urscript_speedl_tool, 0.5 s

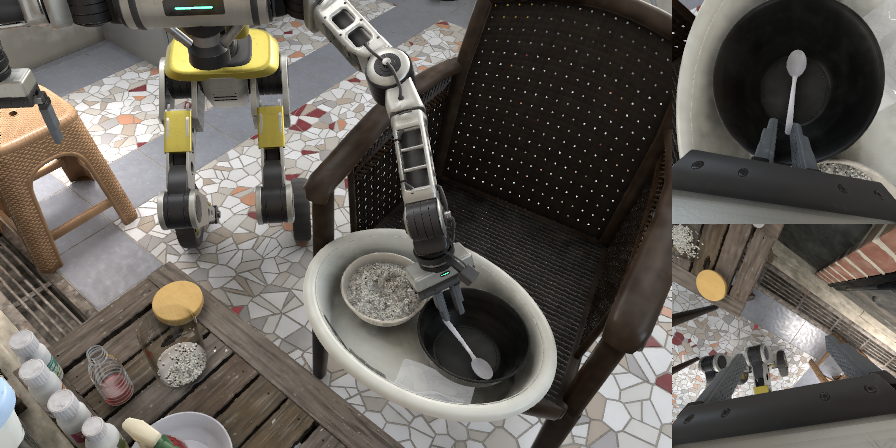R -559 562 776, 0 100 0, -100 0 -8, 110. L 211 814 582, 32 93 -20, -90 23 -36, 19. Camera 1311, 0 71 70, 100 0 0

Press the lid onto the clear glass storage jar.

speedl(in_tool([0.038, -0.061, 0.046, 0.13, -0.09, 0.57]), a=5) # right
rq_move(0) # right
speedl(in_tool([0.043, -0.034, -0.115, 0.00, 0.02, -0.01]), a=5) # left
rq_move(189) # left
